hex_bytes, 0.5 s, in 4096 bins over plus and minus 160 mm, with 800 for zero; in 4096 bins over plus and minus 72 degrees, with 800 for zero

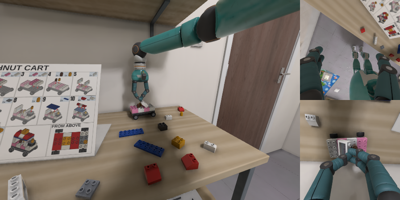R -51 135 533, 0 100 0, -93 0 -37, 0, tips 0 -3 144, 12 3 145, -12 3 146. L -405 -104 -7, 0 100 0, 69 0 72, 126, tips 0 75 145, 12 -74 147, -12 -74 147. Base. Head -46 15. Camera 238, 0 26 96, 100 0 0

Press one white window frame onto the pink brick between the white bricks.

7FD80182F800800800FFF80076685B80087583C800870845800800800800800800000800800800800800800800800800800800800800800
